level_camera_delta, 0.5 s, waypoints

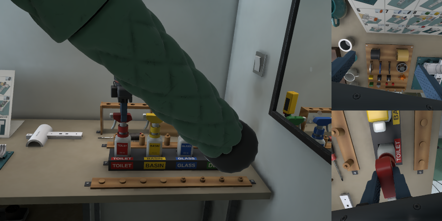R -128 387 939, -1 100 0, 22 0 -97, 23. L -959 276 1050, 0 100 0, 100 0 -8, 110. Base. Camera 1383, 2 35 94, 100 -7 0

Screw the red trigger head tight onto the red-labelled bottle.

R499500500500515499477 L500500500500500500500 B500500500
